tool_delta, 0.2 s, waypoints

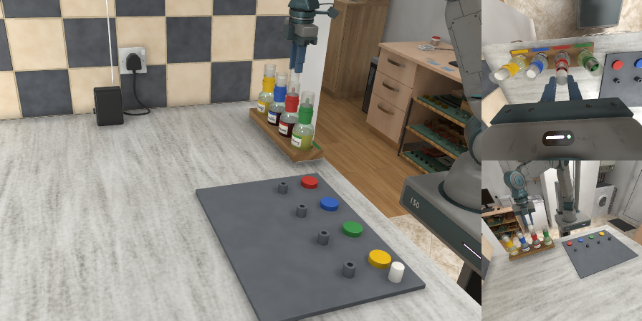R 173 365 1240, 0 100 1, 35 1 -94, 22. Camera 603, 3 47 88, 100 -6 0

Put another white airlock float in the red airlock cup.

R500500507500500500478
